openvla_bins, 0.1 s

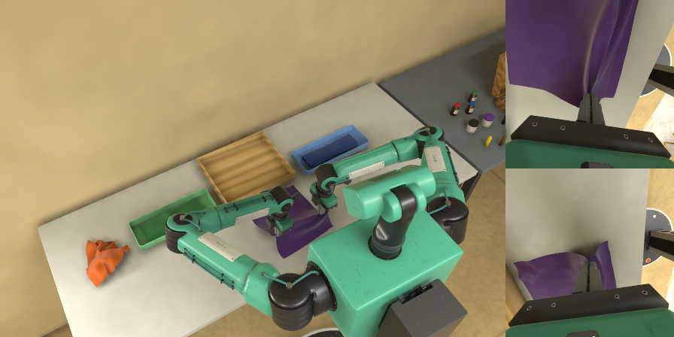R 265 161 1800, 2 64 77, 52 64 -56, 3. L 96 238 1742, 2 64 77, 52 65 -55, 2. Base. Camera 1566, -2 -64 -77

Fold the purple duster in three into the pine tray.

126 119 121 128 128 128 13 126 119 121 128 128 128 0 128 128 128
